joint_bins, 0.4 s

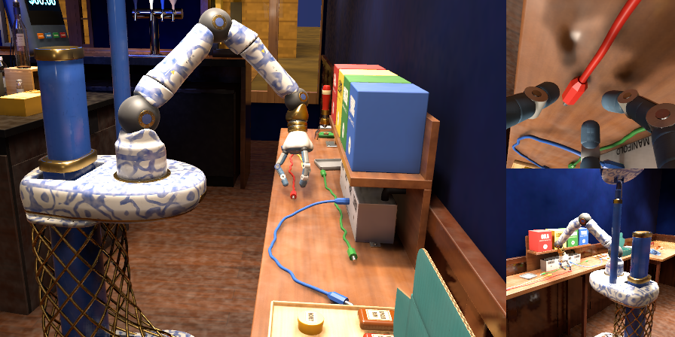R joints -46 39 -20 102 -16 49 37, 494 136 44, 11 -42 -90, 99 9 8, 37, tips 0 -39 146, 17 10 148, -17 10 148. Torso joints 545. Base. Camera 623 -1240 503, -18 94 -29, 98 20 1

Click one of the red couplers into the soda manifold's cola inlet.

128 128 128 128 128 128 128 39 128 128 128 122 124 127 134 124 127 128 128 128 128
